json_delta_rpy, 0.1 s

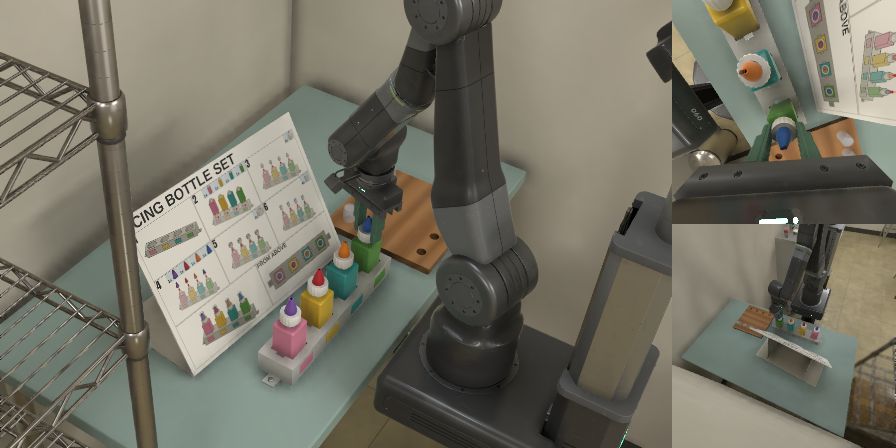R 336 -141 124, 0 0 -100, 94 -33 0, 34. Base. Camera -210 1024 1242, 35 -67 -65, -86 -51 6

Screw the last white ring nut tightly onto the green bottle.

{"arm": {"rotation": {"roll": -0.1, "pitch": 0.0, "yaw": -8.7}, "grip": 0.00}}
